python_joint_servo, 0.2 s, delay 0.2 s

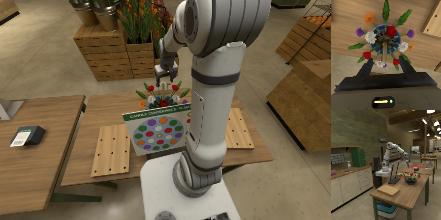R joints 1 14 114 3 43 -13, 543 2 336, 15 3 -99, -19 98 0, 74. Torso joints 608. Base. Head -14 54. Camera -5 133 830, 57 -14 -81, -24 -97 0
arm.servo_j([0.010, 0.246, 1.995, 0.045, 0.745, -0.228])
arm.gripper.move(0.074)
torso.move(0.608)
base.move(0.000, 0.000, 0.000)
head.move(-0.239, 0.940)

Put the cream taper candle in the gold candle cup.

arm.servo_j([0.017, 0.059, 2.115, 0.043, 0.817, -0.231])
arm.gripper.move(0.080)
